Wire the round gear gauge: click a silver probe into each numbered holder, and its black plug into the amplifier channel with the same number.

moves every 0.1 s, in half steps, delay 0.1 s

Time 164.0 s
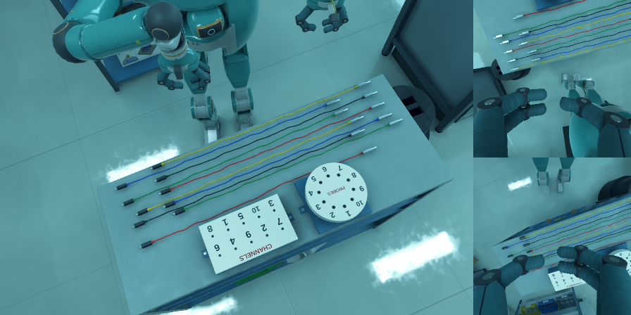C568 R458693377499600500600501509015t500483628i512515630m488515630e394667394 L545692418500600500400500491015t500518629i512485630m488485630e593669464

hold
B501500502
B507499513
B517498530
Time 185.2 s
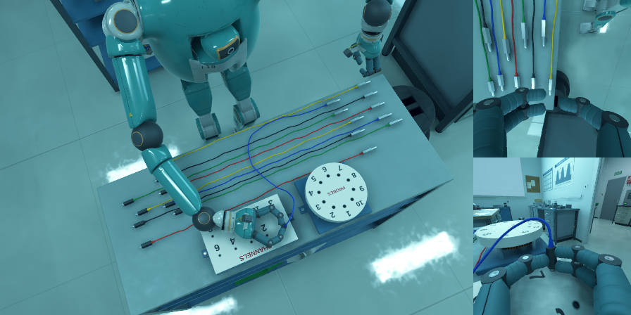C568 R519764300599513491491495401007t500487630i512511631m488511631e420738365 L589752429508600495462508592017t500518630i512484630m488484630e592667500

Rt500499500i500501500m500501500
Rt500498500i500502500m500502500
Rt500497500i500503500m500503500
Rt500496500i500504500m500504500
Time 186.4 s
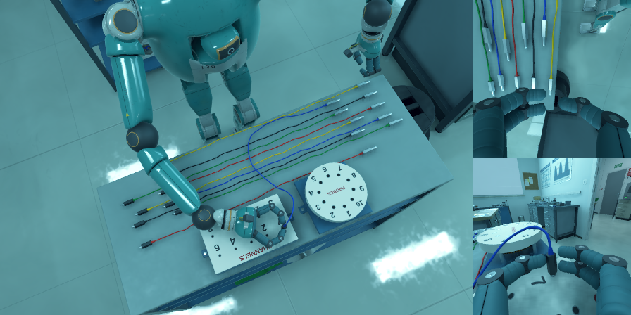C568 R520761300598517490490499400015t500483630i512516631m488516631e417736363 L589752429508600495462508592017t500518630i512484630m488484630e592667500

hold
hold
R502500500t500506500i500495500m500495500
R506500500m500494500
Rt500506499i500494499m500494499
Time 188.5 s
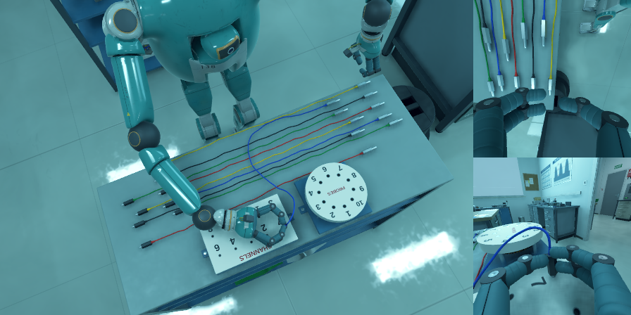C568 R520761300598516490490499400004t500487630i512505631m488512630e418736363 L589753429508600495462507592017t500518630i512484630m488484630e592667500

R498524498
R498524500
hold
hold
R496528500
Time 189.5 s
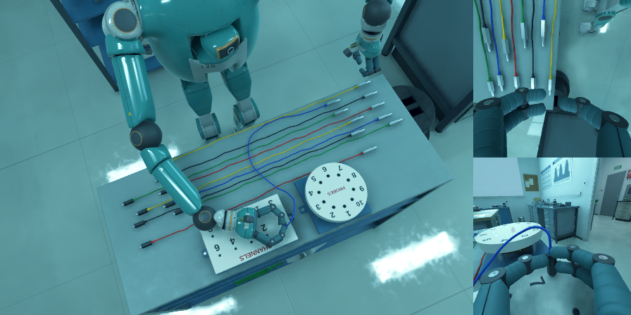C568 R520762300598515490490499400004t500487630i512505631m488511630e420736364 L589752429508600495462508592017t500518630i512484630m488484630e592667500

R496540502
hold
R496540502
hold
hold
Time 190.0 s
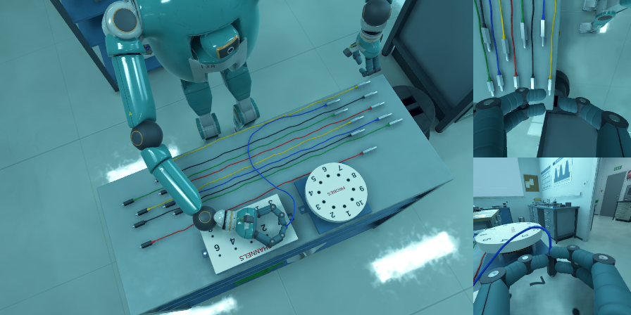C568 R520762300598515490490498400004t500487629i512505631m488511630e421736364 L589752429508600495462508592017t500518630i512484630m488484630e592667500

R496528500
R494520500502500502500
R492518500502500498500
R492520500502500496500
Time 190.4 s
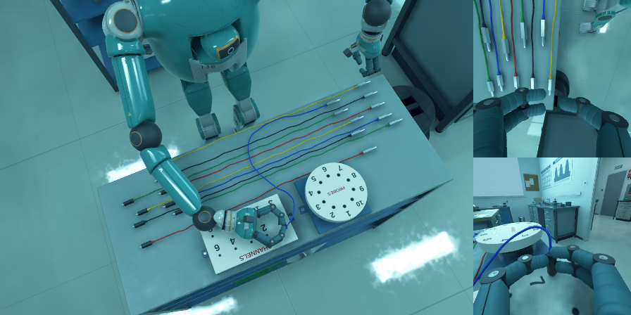C568 R520762300598515491491499400004t500487630i512505631m488511630e420737364 L589753429508600495462507592017t500518630i512484630m488484630e592667500

R492522500
R492522500500502498500
hold
hold
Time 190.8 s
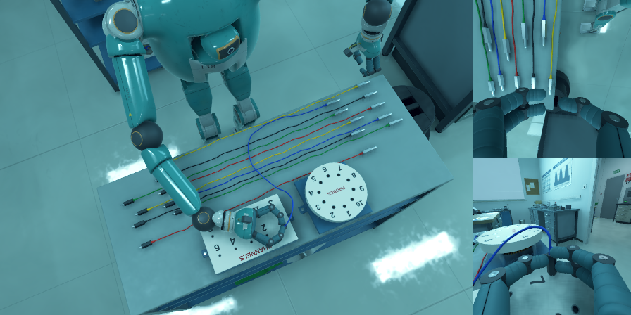C568 R519762300599512490490499400004t500487630i512505631m488511631e420738365 L589752429508600495462508592017t500518630i512484630m488484630e592667501

hold
R492526500
R488530501
hold
hold
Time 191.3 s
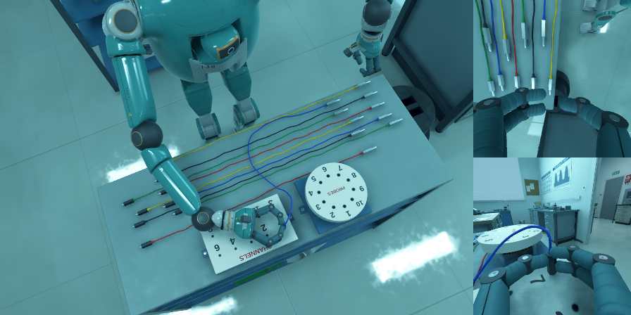C568 R519763300599512490490499400004t500487630i512505630m488511631e420738365 L589752429508600495462508592017t500518630i512484630m488484630e592667500

Rt500508496i500493498m500494497
hold
R494520500
R498512500
R500504500
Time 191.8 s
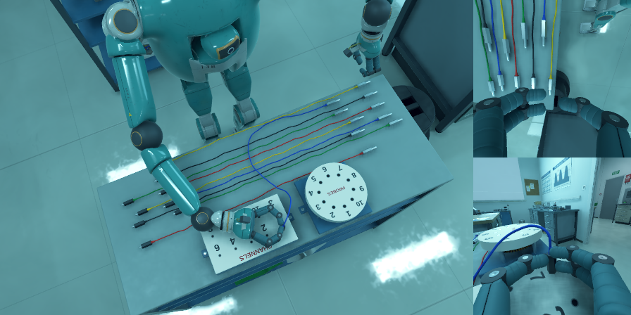C568 R518763300599512490490499400004t500487631i512505631m488511632e419738365 L589752429508600495462508592017t500518630i512484630m488484630e592667500

R500502500
hold
hold
hold
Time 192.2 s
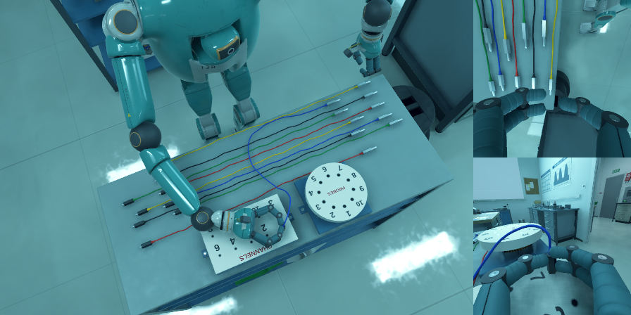C568 R518763300599512490490499400004t500487631i512504631m488511632e419738365 L589752428508600495462508592017t500518630i512484630m488484630e592666501

Rt500506496i500495498m500495497
hold
hold
R500504500
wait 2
Ri500496498m500496497
Rt500502497i500503499m500500498
Rt500497499i500510500m500504499
Rt500496499i500512500m500505499
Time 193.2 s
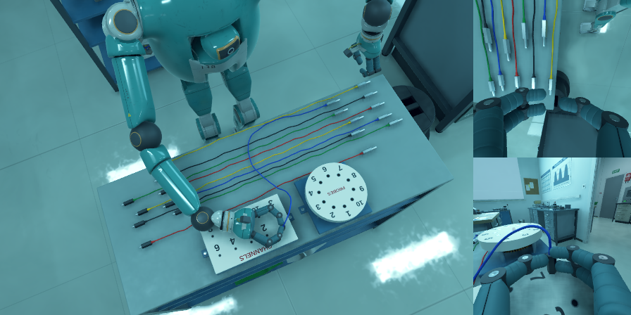C568 R519763300599512490490499400006t500486630i512507630m488512631e419738365 L589752429508600495462508592017t500518630i512484630m488484630e592667501

Rt500495500i500511501m500505500
R500504500t500497500i500509500
Rt500499500i500503500
Ri500499500
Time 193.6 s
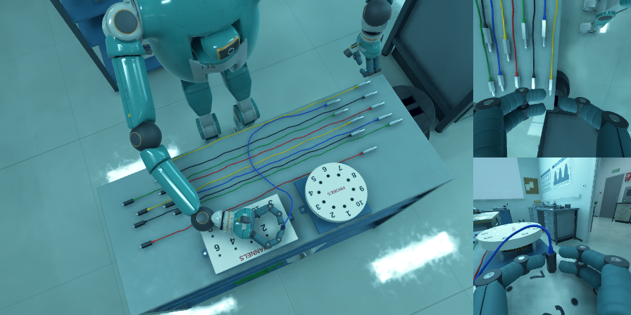C568 R519763300599513490490499400018t500482629i512518630m488517631e419738365 L589752429508600495462508592017t500518630i512484630m488484630e592667500

Ri500498500
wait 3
R498494500 L500504500
R492480500 L500508500
R480466501 L500512498
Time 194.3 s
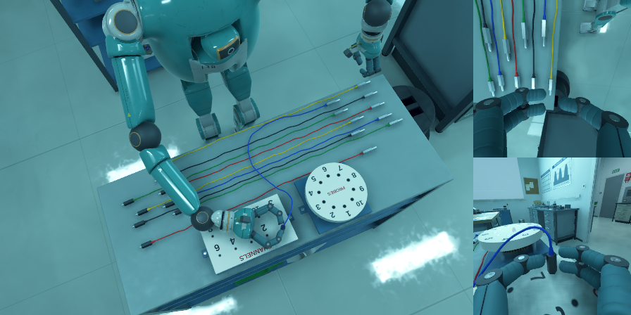C568 R518761300599513490490499401018t500482630i512517630m488517631e417738364 L589753428508600495462508592017t500518630i512484630m488484630e592667500

R462458506e437488489 L500512498
R447460513498498506500e415480488 L502512500
R435468525497494518500e401464487 L502510500
R430482538495492526500e395446487 L500512500
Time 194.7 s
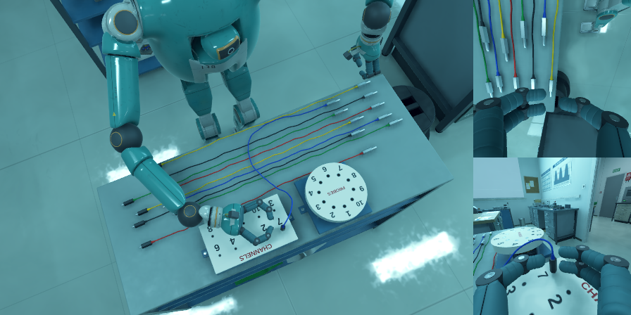C568 R507753303598519491492497400018t500482630i512517630m488517631e399734362 L589756428507600495462508592017t500518630i512484630m488484630e593668499

R428486544494492532500e401430489 L500510498
R426492548494492534500e412420494 L500512498
R426492548494490534500 L502512500
R428492548494490534500 L502512500
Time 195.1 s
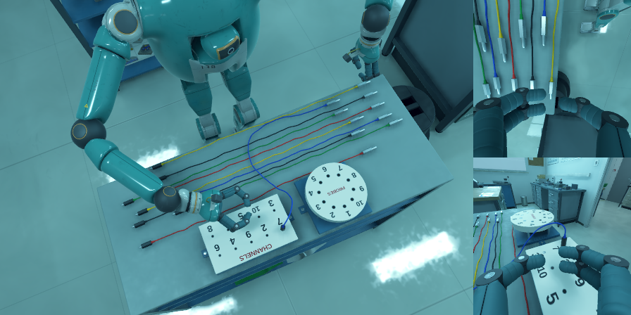C568 R491751313591542495498491400018t500482630i512517630m488517631e379717361 L590758428508600495462508592017t500518630i512484630m488484630e594670499

R428494548494490536500 L500512498
R428494548494490536500 L500510498
R428496546494492536500 L502510498
R428500548494492536500 L502512500
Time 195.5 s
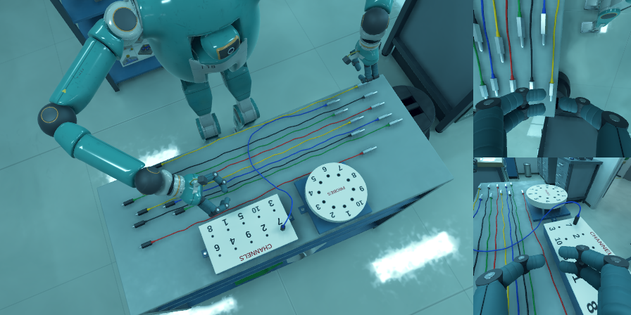C568 R474750323576565497507487401018t500482630i512517630m488517631e368700364 L590760427507600495462507592017t500518630i512484630m488484630e595672498

R428506548494490536500 L502512500
R428512548494490534500 L502510498
R428516548494492534500 L502510498
R428520548494492536500 L500510498
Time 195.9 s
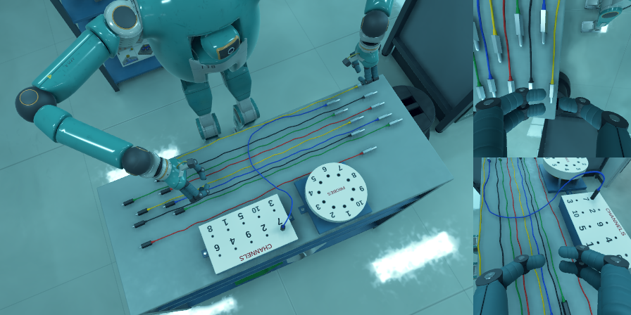C568 R458753334557582497517485403018t500482630i512517630m488517631e360690369 L590763427507600495462507592017t500518630i512484630m488484630e595673497

R428520546494492536500 L500512498
R428522546494492536500 L502512498
R428520548494492534500 L502510500
R426520548494492534500 L500510500
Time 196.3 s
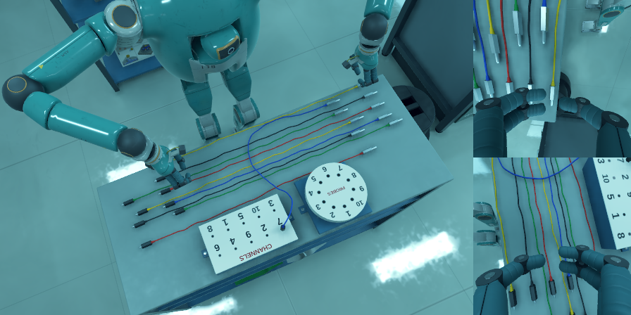C568 R441758344533594495526486405018t500482630i512517630m488517631e355684374 L590765427507600495462508592017t500518630i512484630m488484630e596675496

R426522548494492536500e487478517 L500512500
R432526546496492534500 L502512498
R440534541496492532500 L502510498
R448544535495494528500 L500510498
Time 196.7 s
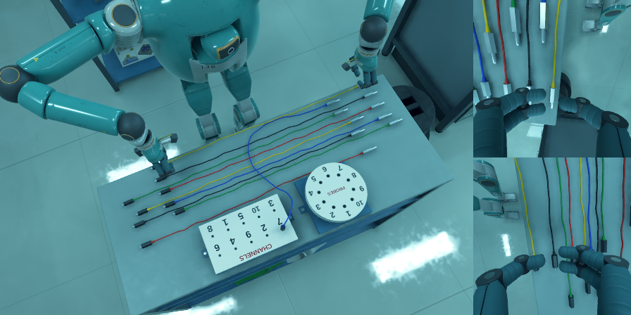C568 R426763354509599492535490407018t500482630i512517630m488517631e352682377 L591767427507600495462507592017t500518630i512484630m488484630e597676496

R459548528495496524500 L500510498
R473538519497496516500 L502508498
R488518509 L502504500
hold
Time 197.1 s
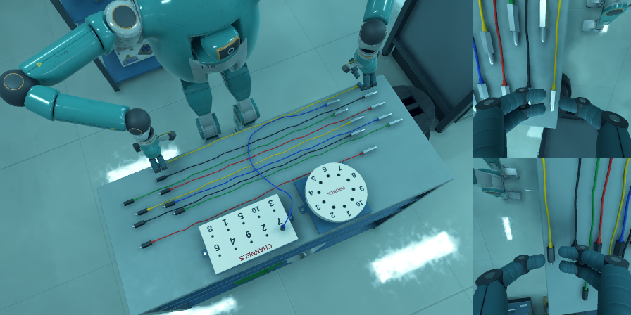C568 R419771358497599490539491408018t500482630i512517630m488517631e353685376 L591769426508600495462508592017t500518630i512484630m488484630e597678495

hold
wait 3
R500498500
hold
R500498500
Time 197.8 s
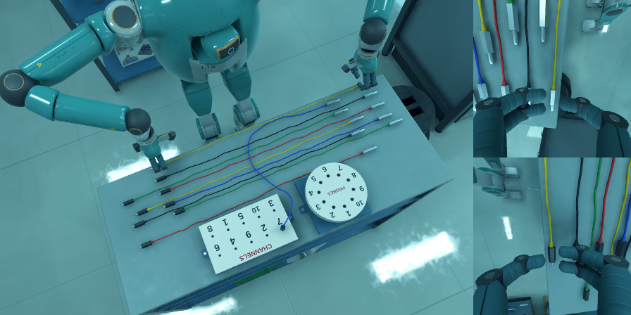C568 R419771358497599490539492408018t500482630i512517630m488517631e353684376 L591769426508600495462508592017t500518630i512484630m488484630e597678495

hold
hold
R496520496492502496500 L506520502490502495500
R490538493486502493500 L510538503482502491500
R492538496488502493500 L506538506486500493500
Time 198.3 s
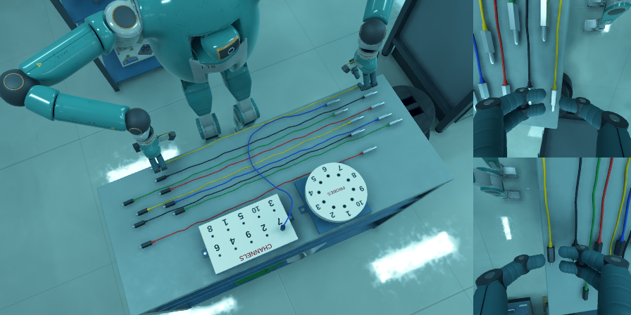C568 R419773357499599486538487408018t500482630i512517630m488517631e352686377 L592772426510599490463513592017t500518630i512484630m488484630e597677496

R496530498492502494500 L502530504492500496500
R500524498 L500526502
R500520500 L500520500498500500500
R500512500 L500510498
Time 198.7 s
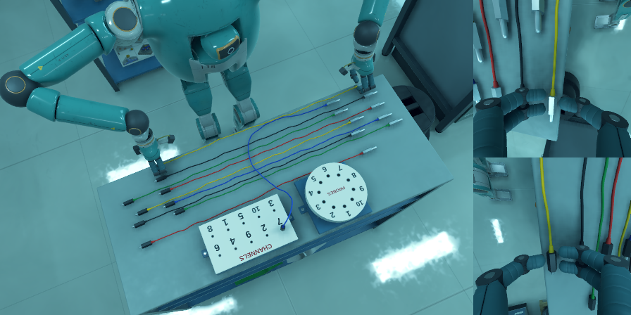C568 R418779356502598481537482409018t500482630i512517630m488517631e351688377 L592778427512598485463519591017t500518630i512484630m488484630e597679496

hold
hold
L502502500
L504502502
hold
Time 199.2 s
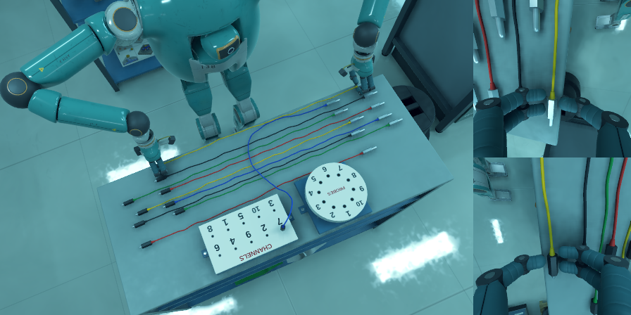C568 R418780357502598481537482409017t500483629i512517630m488517631e351689377 L593779427512598484463519591017t500518629i512484630m488484630e597679496

hold
Rt500499502 L500502500
hold
Rt500503501i500496500m500496500 Lt500496501i500504500m500504500
Rt500504501i500495500m500495500 Li500505500m500505500
Rm500495500 Lt500496500
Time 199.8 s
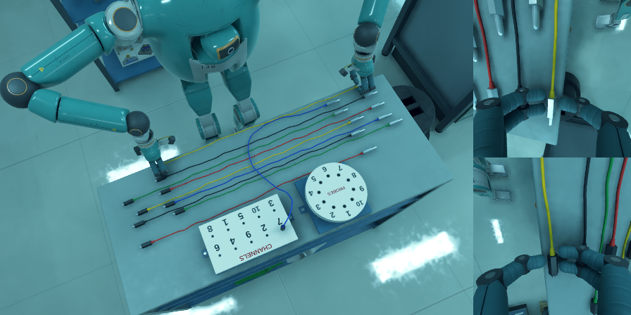C568 R418780357502598481537482409014t500484629i512515630m488515631e351689377 L593779427512598484463519591013t500516629i512485630m488485630e597679496

Rt500503500i500495500m500495500 Lt500497500i500505500m500505500
Rt500498500i500495500m500500499 Lt500501500i500501500m500501500
Rt500499500i500500499m500499499 Lt500499499i500501499m500501499
Rt500501499i500500499m500498499 Lt500497498i500502498m500503498
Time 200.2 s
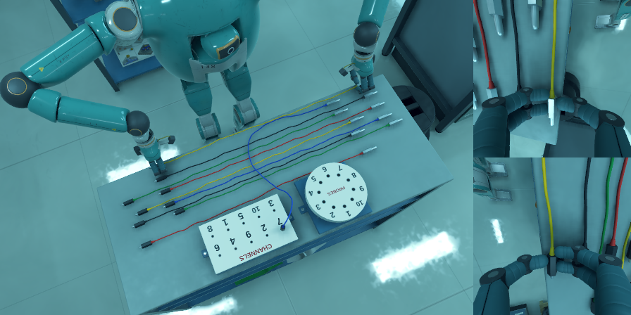C568 R418780357502598481537482409009t500485629i512510631m488512631e351689377 L593779427512598484463519591009t500515629i512488631m488488631e597679496

Rt500504499i500499499m500496499 Lt500496498i500503498
Rt500505498i500497498m500496498
Ri500497499 Lt500497499i500502499
Ri500497499m500496499
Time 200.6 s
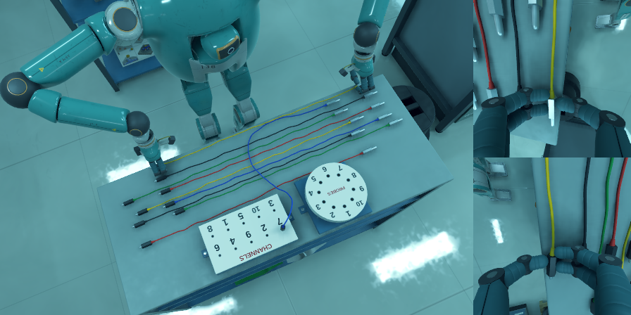C568 R418780357502598481537482409007t500487628i512510630m488511630e351689377 L593779427512598484463519591008t500514628i512489630m488488630e597679496

Rt500502500i500498500m500497500
hold
Rm500497499
Rt500503499i500498499
R500500500 L500500498i500503499m500503499
R500490500 L500490498t500494498i500505498m500505498
R502478498500500498500 L500476496498500502500t500493497i500506497m500506497
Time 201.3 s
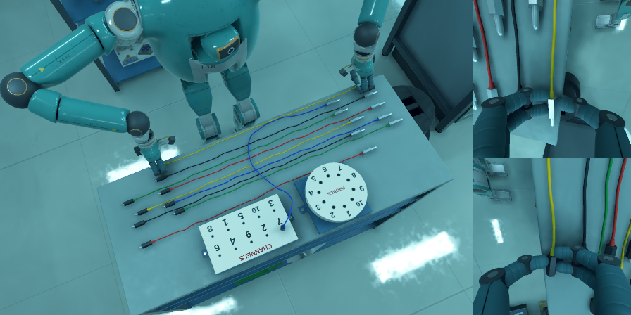C568 R418780357502598481537482409007t500487629i512510630m488511631e351688377 L593779427512598484463519591008t500514629i512489630m488489630e597679497

R508460496501500488500i500497499m500496498 L498458492493500510500t500493497m500507497
R514446493505502478500t500503499 L495442482487498521500t500493496i500506498
R527442485508504470500t500504498i500497499m500495498 L490436460483496527500
R541450478510504465500t500505498i500496499 L483438441482496531500
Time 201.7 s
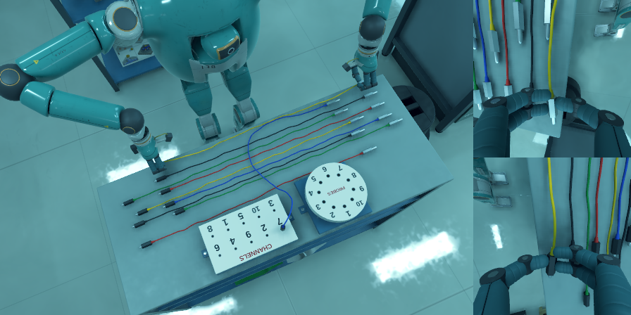C568 R420771356513598483533480408006t500487629i512509630m488511631e347681383 L592769424502597478460522589006t500513629i512491630m488489631e594671499

R554458469508504464500t500506497i500496498 L476444427480496533500t500492495m500508496
R562462467508504464500m500494497 L474446419480496533500
R564466467508504464500t500507497i500495498m500493497 L472448417480496533500
R562468467508504466500t500507496i500495497 L472450417480496533500
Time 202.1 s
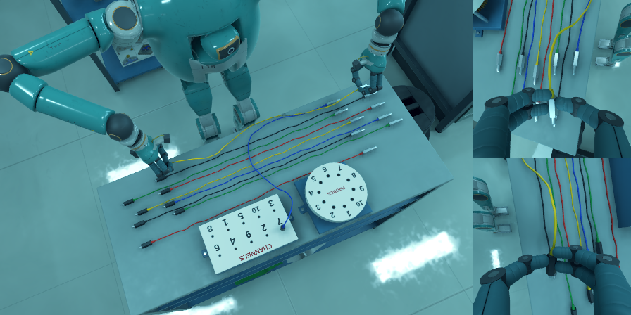C568 R433761349538592489525478406006t500487629i512509630m488511631e348680383 L586756407480591463452524585006t500513629i512491630m488489631e596674497

R564468467508504464500 L472450417480496533500
R564468469508502464500t500509495i500494497m500492496 L472450417480496533500t500491495i500506497m500509496
R562470469508502464500e519514477 L472452417480496531500t500492495m500508496
R564470469508504464500 L472452417480496531500
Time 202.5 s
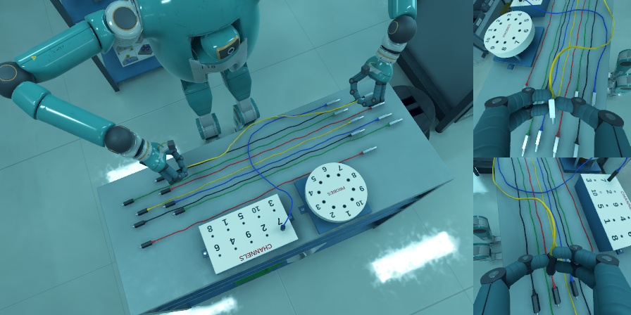C568 R448754342561579493517479404005t500487630i512508630m488511631e351683378 L579744389460577450444523579005t500513629i512492630m488489631e599683490

R564474467508506466500 L470462415482496531500
R566480467508504466500 L469470409482496531500
R576486462508504464500 L465486404482496531500t500491495m500509496
R588492457508504464500 L463496400481496529500
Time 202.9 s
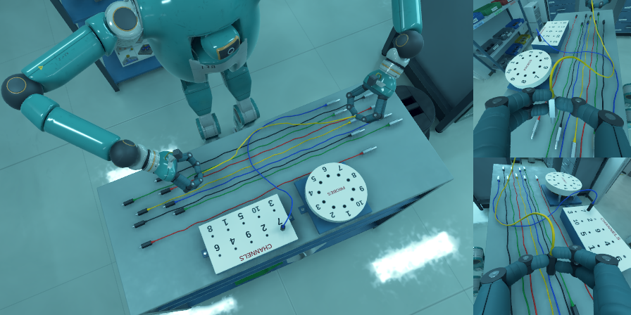C568 R463749335579561495508482402005t500487630i512508630m488511631e356693372 L572736370446558439437520575005t500513629i512492630m488489631e601697477

R592500455508504464500 L463504400483496527500t500490494i500507496m500510495
R592504455508504466500t500510494i500493496m500490495 L465506400483496527500t500491495i500506497m500509495e482570423
R590506457508504466500t500511493m500489494 L463506400481496527500t500490494i500507497m500510495
R592504457508506466500t500512492i500491495 L463506400481496527500t500489493i500508496m500511494
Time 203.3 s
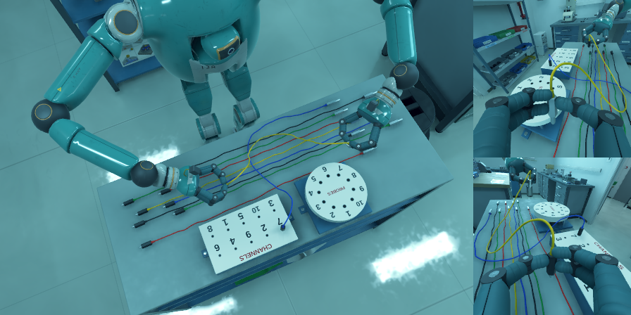C568 R483748325592538497502487401005t500487630i512507630m488511631e369714365 L564736347437537432431515571005t500513630i512492630m488489631e597713460

R592506457508506466500 L463508400483496527500t500488493
R590508457506504466500e603614509 L463508402483494525500e438574415
R580520468505504472500m500488494e603602519 L462518418487496521500m500512494
R569532482505504480500 L461530434489498517500
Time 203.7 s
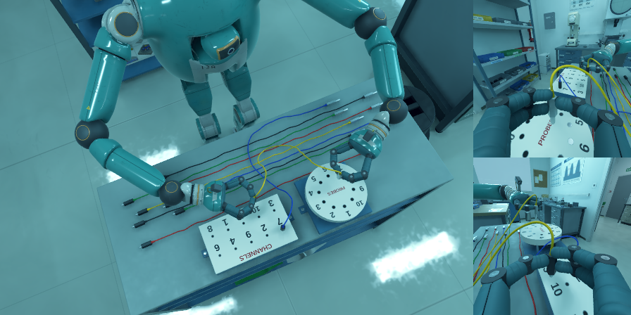C568 R503749316599514495496493400004t500488630i512506630m488511631e391737366 L556737326434515427427510568005t500512630i512492630m488489632e585728441

R550538493503502488500 L468536456493498510500t500489493m500511494
R532538498502502494500 L479538475496498506500t500491494i500506497m500509495
R516524499 L490524491
L496510498500498500500
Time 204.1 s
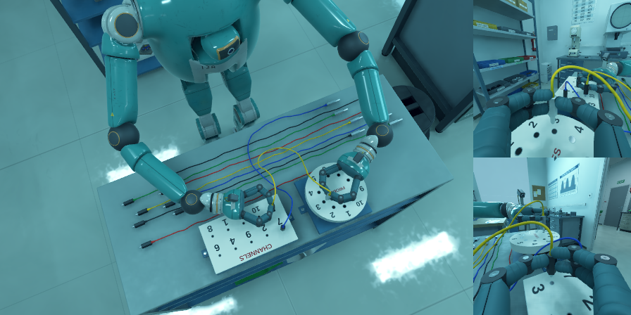C568 R513757314600506494495495400004t500487630i512506630m488510631e402744369 L550744317433507426426507567005t500512630i512492630m488489632e576734434

hold
hold
hold
hold
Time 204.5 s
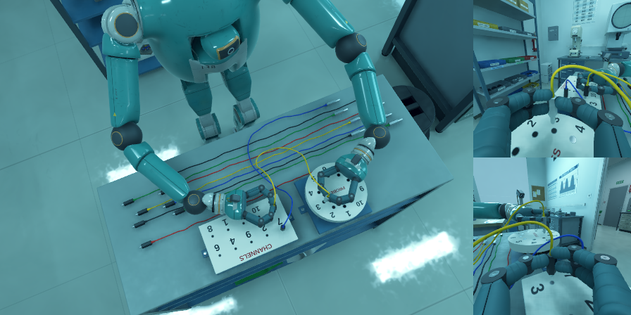C568 R513757314600506494494495400004t500487630i512506630m488510631e402744369 L550745317434507425426507566005t500512630i512492630m488489632e576734434

hold
hold
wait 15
R502506502496500506500 L500506500
R502512500495500510500 L500514502500500498500
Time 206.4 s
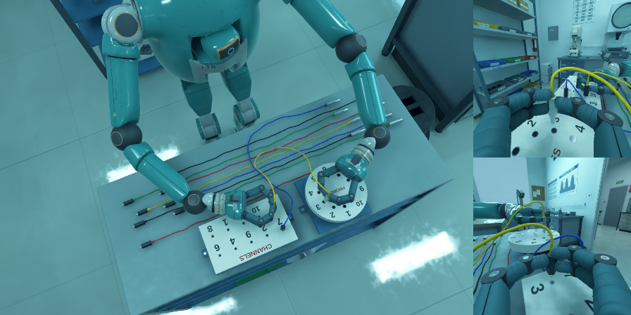C568 R513758314600507494494494400004t500487630i512506630m488510631e401744368 L550745317434507425426507566005t500512630i512492630m488489632e576735434

R500512498494500508500 L500516502
R500512500496500506500 L498514502500500498500
R500510500 L498512502
R500508500 L500512502
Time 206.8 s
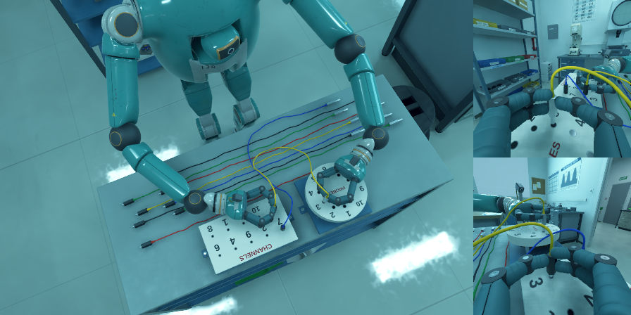C568 R513760314599512494495491401004t500487630i512506630m488510631e401743367 L550749318434508425426509566005t500512630i512492630m488489632e576736435

R500510502 L500514500
R500512500 L500514500
R500514500 L500514500
R498516500 L502518500t500490494m500510495
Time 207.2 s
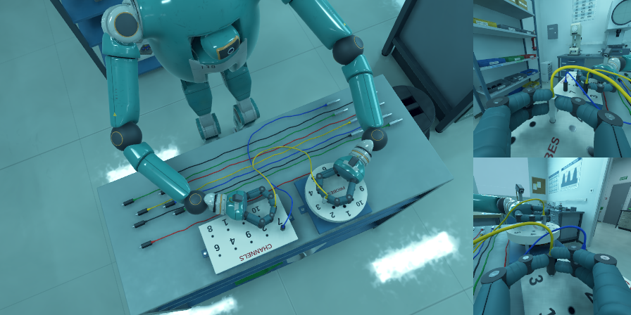C568 R513761314599512494495491401004t500487630i512506630m488510631e402744368 L550751318434508425426509566005t500512630i512492630m488489632e574737434

R498518500 L502522500t500489493i500507496m500511494
R498520500 L502522500t500488492i500508495
R498524500 L502522500i500509495m500512493
R498524500 L502528500
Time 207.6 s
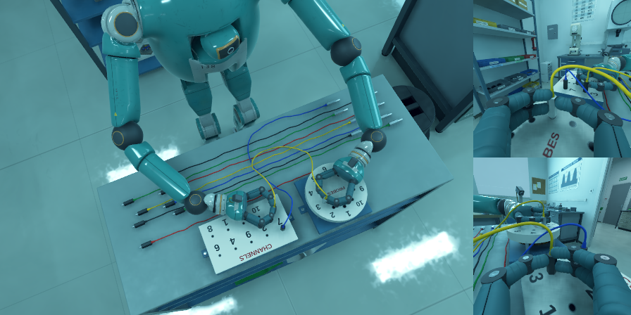C568 R513763314599511494495491401004t500487630i512506630m488511632e403745369 L550753318434507425426509566005t500512630i512492630m488489632e573738433

R498524498 L502532502
R498528498 L504536502
hold
hold
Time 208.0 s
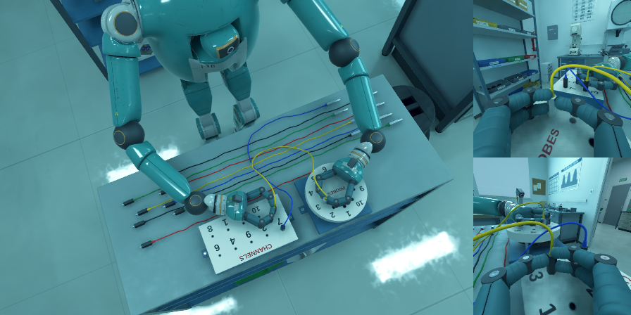C568 R513763314599511494495490401004t500488630i512506630m488511632e404745369 L550754318434507425426509566005t500512630i512492630m488489632e572738433

R498520498 L502520500
R500512500 L502512500
R500506500 L502506498
R500500500 L500500498
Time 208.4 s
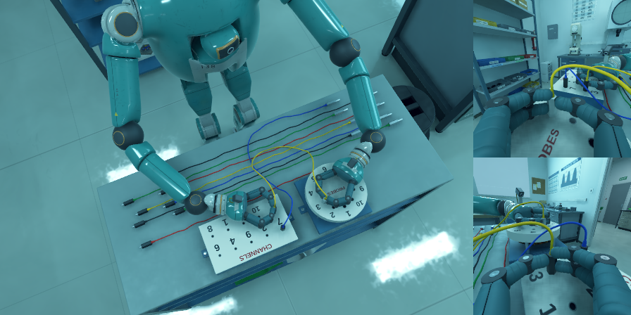C568 R513763314599512494495491401004t500488630i512506630m488511632e402745368 L550754318434508425426509566005t500512630i512492630m488489632e573739433

hold
R502500500
hold
Rt500509494i500495497m500490495 Lt500489493i500507496m500511494
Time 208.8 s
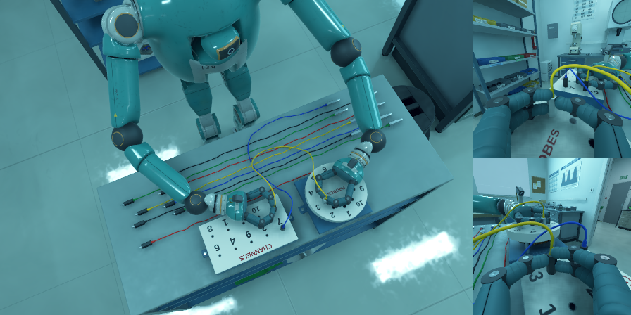C568 R513763314599512494495491401004t500487630i512506630m488510632e402744368 L550754318434508425426509566005t500512630i512493630m488489632e573738434

Lt500491495i500506497m500509495
Rt500507496i500498498m500493496 Lt500493496i500503498m500507496
Rt500501498i500504500m500500498 Lt500499498i500497499m500501498
Rt500496500i500509501m500505499 Lt500504499i500492500m500495498
Rt500495500i500509501m500506500 Lt500505500i500491501m500494499
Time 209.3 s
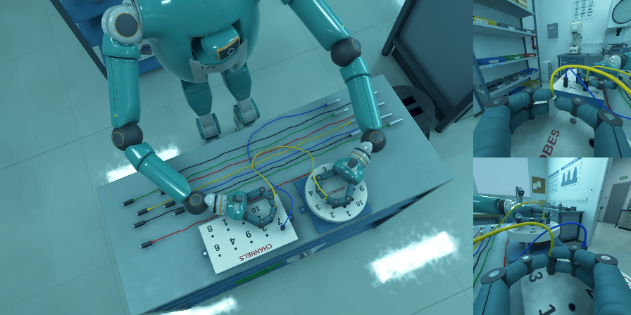C568 R513763314599512494495491401006t500487629i512509630m488511631e402744368 L550754318434508425426509566006t500513630i512491630m488489631e573738434

Rt500495500i500508501m500506500 Lt500506500i500493501m500494500
Ri500504500m500503500 Lt500503500m500497500
Rt500499500i500501500 Li500499500m500499500
hold
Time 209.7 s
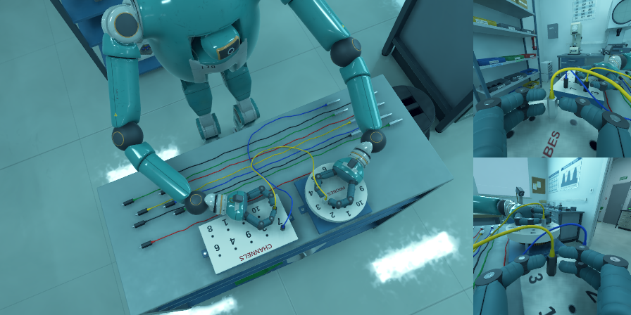C568 R514762314599512494495491401018t500482629i512517631m488517631e402744368 L550754317434508425426509566018t500518629i512483631m488483630e573738434

hold
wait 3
R496490500 L504490504
R490476501 L506476508
R474462501 L515464519
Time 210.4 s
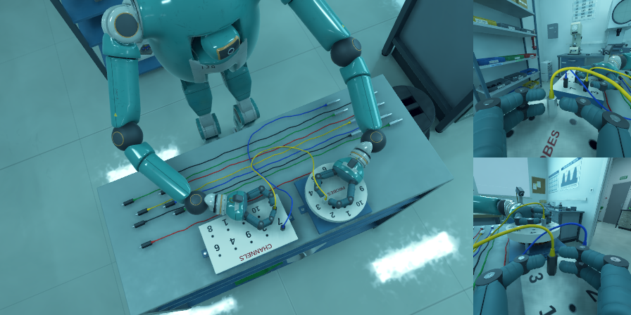C568 R513761314599512494495491401018t500482630i512517631m488517631e401743368 L551752318434508425426509566018t500518629i512483631m488483630e575737435

R458458502e445472491 L526458533
R440464505499498510500 L535462548506502492500
R426472508497496520500 L537472560513504483500
R418482510495494528500 L536482568519506477500
